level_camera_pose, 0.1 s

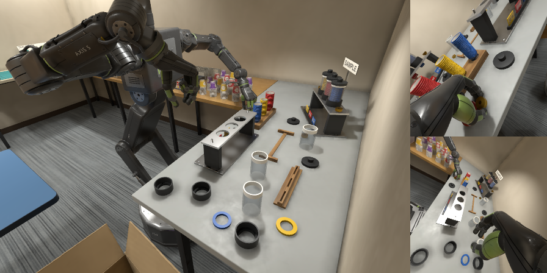R -75 210 526, -1 100 0, 80 1 60, 18, tips 15 30 124, 24 63 125, 6 63 125, -10 40 66, -21 39 60. L 226 555 1183, 1 100 1, -41 0 91, 26, tips 15 -25 125, 24 -66 125, 6 -65 126, -10 -40 66, -21 -39 60. Base. Camera 573, -3 53 85, 100 6 0
R481553382499600500580501560018t500500500i500500500m500500500r500500500l500500500 L556639546501600501459500591026t500500500i500500500m500500500r500500500l500500500 B500500500

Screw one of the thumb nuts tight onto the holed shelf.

R481553382499600500580500560018 L556639546501600501459500591025t499501500i500504500m500499499
